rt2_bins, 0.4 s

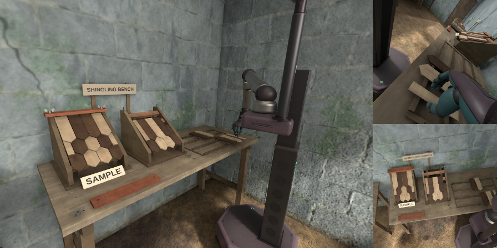R 306 -338 806, 0 1 -100, 18 98 1, 36, tips 15 21 125, 24 72 126, 6 72 126, -10 40 66, -21 39 60. Base. Camera -170 1168 1264, 55 -80 -25, -82 -57 4

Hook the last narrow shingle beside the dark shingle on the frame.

0 128 129 128 128 128 128 159 128 128 128 128 128 128 128 128 128 128 128 128 128 128 128 128 128 128
